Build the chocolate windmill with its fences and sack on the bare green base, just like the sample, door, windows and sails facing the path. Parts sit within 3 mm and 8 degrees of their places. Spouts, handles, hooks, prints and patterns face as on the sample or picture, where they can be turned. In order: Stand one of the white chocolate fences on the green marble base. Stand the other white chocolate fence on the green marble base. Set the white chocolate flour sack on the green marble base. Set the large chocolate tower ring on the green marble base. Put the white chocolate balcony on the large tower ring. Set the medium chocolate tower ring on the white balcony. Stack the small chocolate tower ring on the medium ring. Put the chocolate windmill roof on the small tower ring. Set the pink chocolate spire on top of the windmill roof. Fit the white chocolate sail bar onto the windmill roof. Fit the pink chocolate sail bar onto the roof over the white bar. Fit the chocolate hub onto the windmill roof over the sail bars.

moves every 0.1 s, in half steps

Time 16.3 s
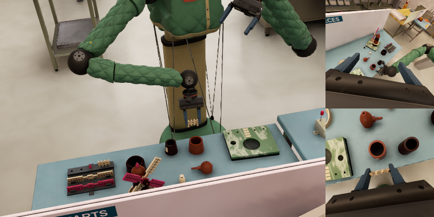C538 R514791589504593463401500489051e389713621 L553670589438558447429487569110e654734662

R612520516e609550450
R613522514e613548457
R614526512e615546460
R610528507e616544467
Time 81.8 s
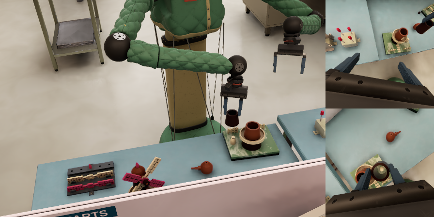C538 R554764569488593465405499531051e438681592 L625747618485582445403500525110e693747749

R563492502498540499500
R562496504498540499500
R560502503500540500500e592522493
R557506504500538500500
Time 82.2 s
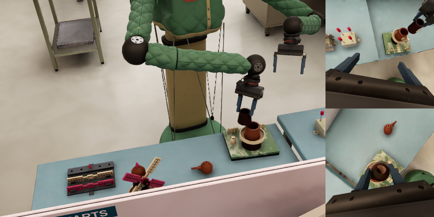C538 R568764569478593469418499557051e456685590 L625747618485582445403500525110e693747749

R548506504498532499500
R535508503498524499500
R515504501
R504500502500504500500
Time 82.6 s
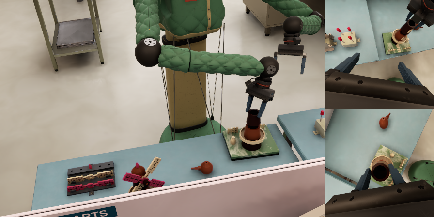C538 R576766569473592473430500571051e467688590 L625747618485582445403500525110e693747749

hold
hold
hold
hold
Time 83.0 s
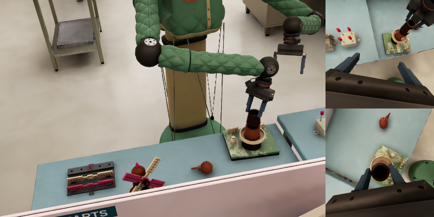C538 R576766569473592473430500571051e467688590 L624747618485582445403500525110e693747749

R496498503
R495498502
hold
hold
